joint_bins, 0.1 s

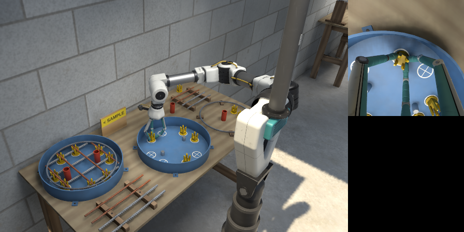R joints 78 28 -87 83 -107 81 -33, 587 -51 21, 12 0 -99, -2 -100 0, 17, tips 0 -28 200, 8 4 199, -7 4 199. Torso joints 366. Base. Camera -311 902 1073, 51 -64 -57, -76 -65 4

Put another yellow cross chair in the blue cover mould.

128 128 128 128 128 128 128 4 128 128 128 128 128 128 128 128 128 128 128 128 128
